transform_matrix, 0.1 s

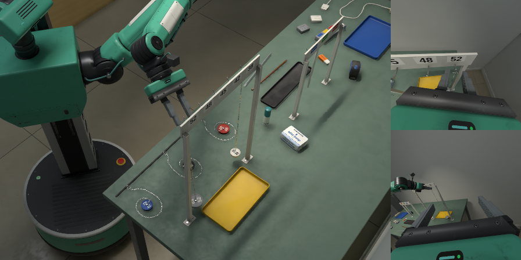R 514 -95 522, 54 84 -7, 83 -54 -15, 110. L 535 436 478, 74 29 -61, 37 -93 0, 30. Camera 1330 294 1442, -61 13 -78, 23 97 -1
right matrix: 0.162 0.829 0.536 0.514 -0.018 -0.540 0.841 -0.095 0.987 -0.146 -0.072 0.522; gripper: 0.110
left matrix: 0.564 0.371 0.738 0.535 0.226 -0.929 0.294 0.436 0.794 0.001 -0.608 0.478; gripper: 0.030

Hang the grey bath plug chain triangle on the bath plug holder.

right matrix: 0.161 0.829 0.536 0.514 -0.019 -0.540 0.841 -0.095 0.987 -0.145 -0.071 0.522
left matrix: 0.564 0.371 0.738 0.533 0.226 -0.929 0.294 0.434 0.794 0.001 -0.608 0.479
